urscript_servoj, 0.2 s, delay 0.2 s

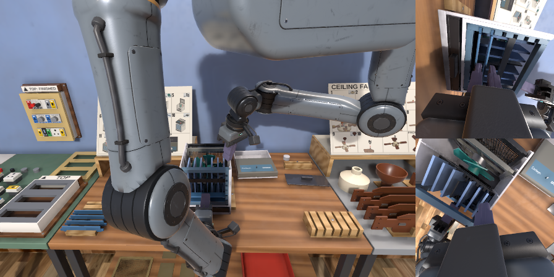R joints -2 16 -42 112 -45 -84 69, 305 -24 205, 24 9 -97, 36 -93 0, 0. L joints -17 7 -48 49 43 54 118, 260 77 84, 92 -40 1, -1 0 100, 14. Torso joints 682. Base. Camera -309 277 608, 84 -32 -44, -36 -93 -3
servoj([-0.0356, 0.2844, -0.7412, 1.9562, -0.7879, -1.4604, 1.2112]) # right
rq_move(255) # right
servoj([-0.3038, 0.1260, -0.8293, 0.8500, 0.7477, 0.9470, 2.0584]) # left
rq_move(216) # left
set_torso([0.682])
set_base([0.000, 0.000, 0.0000])

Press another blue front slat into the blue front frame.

servoj([-0.0172, 0.3065, -0.7704, 1.9421, -0.7718, -1.4366, 1.2293]) # right
servoj([-0.4139, 0.4577, -0.9821, 1.2927, 0.7559, 0.5129, 2.0418]) # left
rq_move(215) # left
